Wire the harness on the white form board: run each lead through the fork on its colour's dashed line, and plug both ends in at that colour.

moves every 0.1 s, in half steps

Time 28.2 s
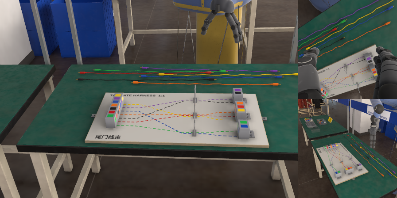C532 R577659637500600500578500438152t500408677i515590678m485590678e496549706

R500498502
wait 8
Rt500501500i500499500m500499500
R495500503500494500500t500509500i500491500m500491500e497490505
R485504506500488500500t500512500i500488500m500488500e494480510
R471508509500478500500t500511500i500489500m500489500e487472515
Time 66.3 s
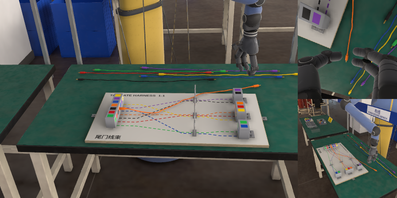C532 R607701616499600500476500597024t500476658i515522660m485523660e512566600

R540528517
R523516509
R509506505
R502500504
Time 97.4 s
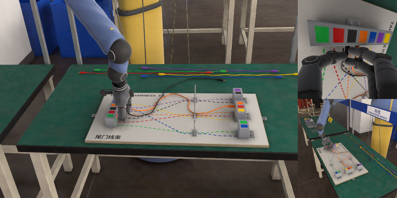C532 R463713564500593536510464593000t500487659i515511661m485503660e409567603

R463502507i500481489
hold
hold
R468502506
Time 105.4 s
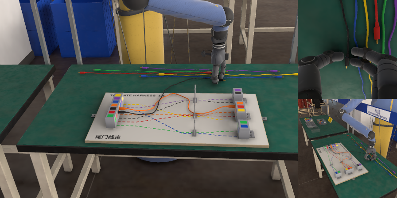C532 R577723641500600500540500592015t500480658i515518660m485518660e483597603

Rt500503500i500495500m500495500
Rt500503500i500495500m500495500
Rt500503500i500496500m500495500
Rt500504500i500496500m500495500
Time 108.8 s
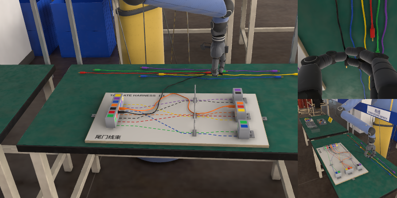C532 R575711639500600500538500592000t500487658i515504660m485511660e482591600

R473424479500494500500e478426470
R465414476500494502500t500516490m500485492e458436473
R459410475500494502500t500514491i500489493m500487493e451444478
R459406475500494502500t500516490i500488492m500485492e449442480
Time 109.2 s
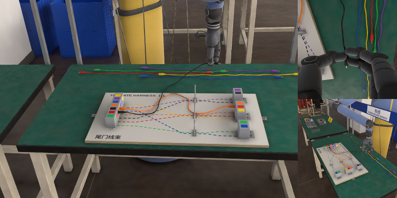C532 R567693633501600500534500594000t500487658i515504660m485511660e474576594

R459406475500494502500t500517488i500486491m500484491e443440481
R459406475500492502500e446440485
R459408475500492502500e446444489
R459410475500494502500e442446491
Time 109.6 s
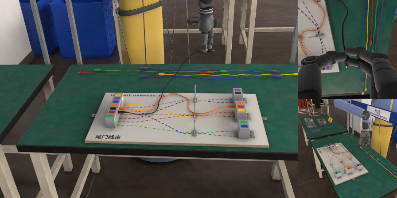C532 R557673627501600499529500596000t500487658i515504660m485511660e462563591

R454418471500494502500e441450495
R452436470500494502500e437454498
R443472465500494502500e437446500
R436506460502494502500t500516490i500488492m500485492e440434502
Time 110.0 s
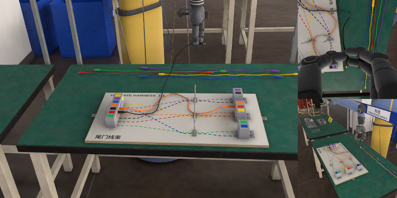C532 R547663621500600499525501597000t500487658i515504660m485511660e449551590

R430528452500494500500t500513492i500490494m500487494e438438506
R425540451500494500500t500512493i500491495m500489494e431470511
R426544453500494500500t500514492i500490494m500487494e423506516
R426544453500494500500t500515491i500489493m500486493e420516518
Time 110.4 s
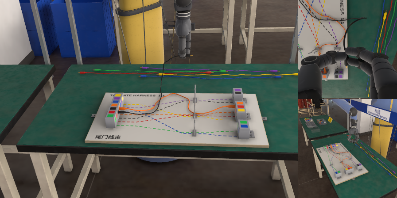C532 R529672608500600500520500598000t500486659i515504660m485511661e434544592

R430544452500494500500
R442544457498494500500
R479544464498496500500e479534509
R517548476t500516489i500487492m500485491e518538498
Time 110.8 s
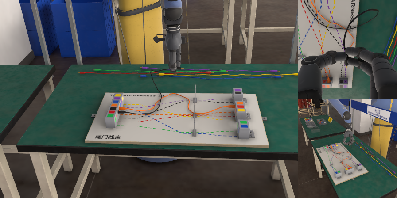C532 R521683599500600500516500599000t500486659i515504660m485511661e424548595

R555550485t500517489m500484491e557532487
R579546490t500518488i500486491e583532484
R586538493e587528485
R584530494
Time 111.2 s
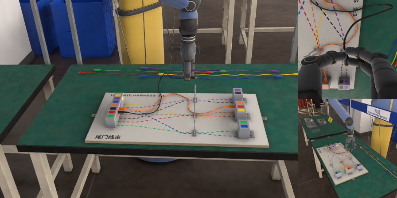C532 R537693596499600500516500599000t500487659i515504660m485511661e440555592

R578522492498498498500
R570516493
R554508497
R536502499t500517489i500487491
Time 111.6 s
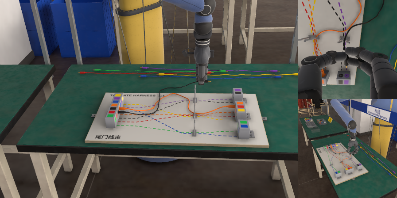C532 R550697594500600500515500599000t500487659i515504660m485511661e455559591

R518500500t500515490i500488492m500486492
Rt500512493i500491495m500489494
Rt500509495i500493496m500491496
R499496504
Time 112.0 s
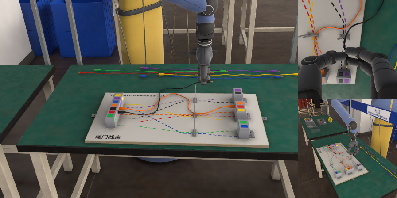C532 R552697594500600500515500599000t500486659i515504660m485511661e457560590

hold
hold
R500506500499500494500
R500516496498500486500
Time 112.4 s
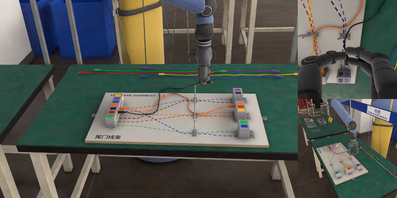C532 R552698593502600500515500599000t500486659i515504660m485512661e456560591

R500530496497500476500t500510494m500490494
R500540498496500470500t500511493i500492495m500489494
R502542500496500468500t500513492i500490494m500488493e426534517
R504538500496500470500t500515491i500489493m500486492e437526516
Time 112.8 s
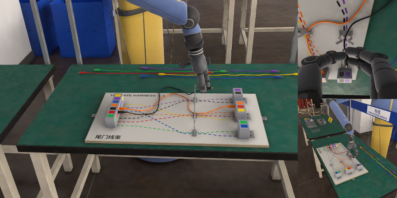C532 R553708592523597497515499599000t500486659i515504660m485511661e442566593

R507526495498500480500t500516490i500488492m500485492e465520510
R515514488499502494500t500518488i500486491m500484490e499518504
R530504484501502508500i500486490m500483490e548510494
R546500482502502518500t500516490i500488492m500486492e591504489
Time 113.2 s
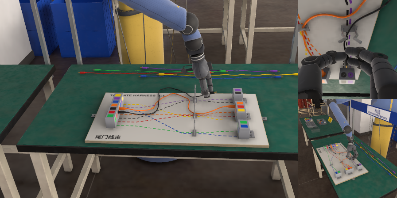C532 R557711589525597497516499599000t500487659i515504660m485511661e443569594

R558498481501502524500t500512492i500491494m500488494e620502489
R556500483501502526500t500514491i500490493m500487493e630502494
R541502493501502522500t500515490i500488492m500486492
R526502499500502516500t500517489i500487492m500484491
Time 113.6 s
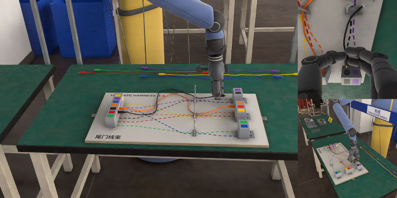C532 R567712585509600499518500598000t500486659i515504660m485511661e467569592

R510500501m500485491
Rt500513492i500490494m500488493
R500498502500500502500t500510494i500493495m500490495
Rm500491495
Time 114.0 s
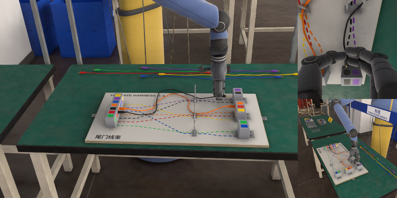C532 R569713585505600499518500598000t500486659i515504661m485511661e472569592

Rt500510494
R502496504m500490495
R512498502500500498500t500511494i500492495
R525498503500498496500
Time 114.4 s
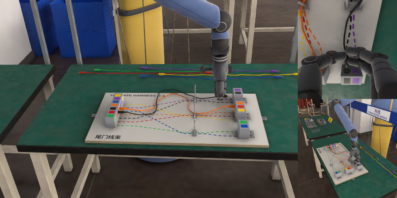C532 R571713585505600499518500598000t500486660i515504661m485511661e473570593

R525498503
R520496500
R518496500
R518496502
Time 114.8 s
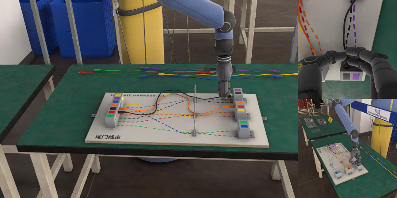C532 R575713585506600499517500599000t500486660i515504661m485511661e476571593

R514496502
Rt500513492i500490494m500488493
Rt500515490i500489493m500486492
Rt500517489i500487492m500485491
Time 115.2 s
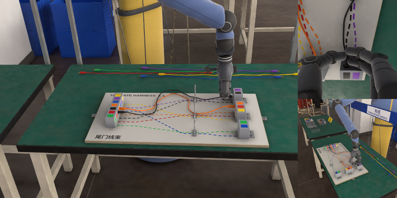C532 R575713585506600499517500598000t500486660i515504661m485511661e477571593

R506494503t500519487i500485490m500483490
R513492504t500521485i500484489m500481489
R521488505
R531484504
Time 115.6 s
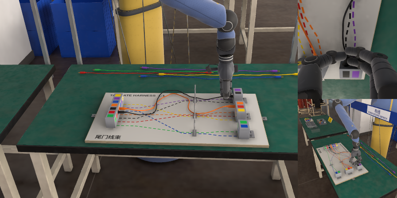C532 R577713585505600499518500598000t500486660i515503660m485510661e479571593

R535482506i500484489
R533482506m500481488
Rt500522484
hold
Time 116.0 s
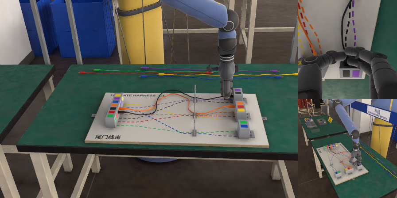C532 R577712585505600499518500598000t500486660i515502660m485510662e480571594

hold
hold
R529484504
R517490504
R504494503
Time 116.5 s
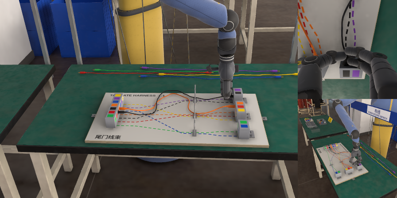C532 R577712585505600499518500598000t500486660i515502660m485510662e480571593

R502496504
R504496503
hold
hold
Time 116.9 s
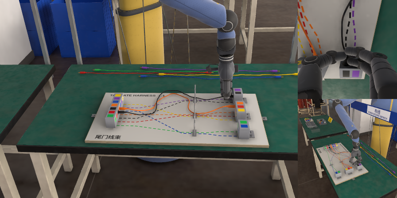C532 R577713585506600499517500598000t500486660i515502660m485510662e478571593

R504494503t500519486i500488490m500484489
R502494504t500508493i500500496m500495494
Rt500495497i500515499m500507497
Rt500490499i500519500m500512499
